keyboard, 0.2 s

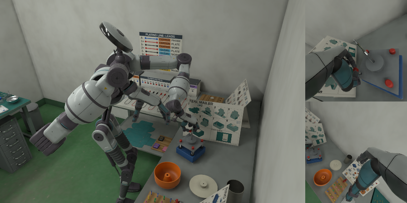R -28 553 789, 1 100 0, 99 -1 -11, 119, tips 21 -14 152, 30 130 154, 6 130 155. L 240 988 1244, 5 99 11, -100 5 2, 3, tips 24 -41 133, 27 -74 135, 9 -56 78. Base. Camera 1127, -2 51 86, 100 3 0

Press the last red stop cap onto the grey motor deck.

L> f5 w1 x3
